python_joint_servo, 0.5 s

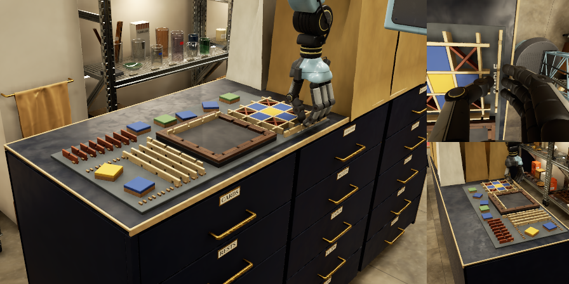R joints -7 72 -33 116 90 31 88, 516 -197 47, -7 1 -100, -99 8 7, 14, tips 0 -20 176, 30 17 178, 0 17 178, -30 17 178. Torso joints 861. Base. Camera -117 997 574, 58 -70 -42, -76 -65 2
arm.servo_j([-0.126, 1.257, -0.569, 2.020, 1.579, 0.540, 1.531])
arm.gripper.move(0.014)
arm.move_thumb(0.000, -0.020, 0.176)
arm.move_index(0.030, 0.017, 0.178)
arm.move_middle(0.000, 0.017, 0.178)
arm.move_ring(-0.030, 0.017, 0.178)
torso.move(0.861)
base.move(0.000, 0.000, 0.000)

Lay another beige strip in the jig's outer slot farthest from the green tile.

arm.servo_j([-0.126, 1.283, -0.566, 2.004, 1.604, 0.543, 1.519])
arm.move_ring(-0.030, 0.018, 0.178)
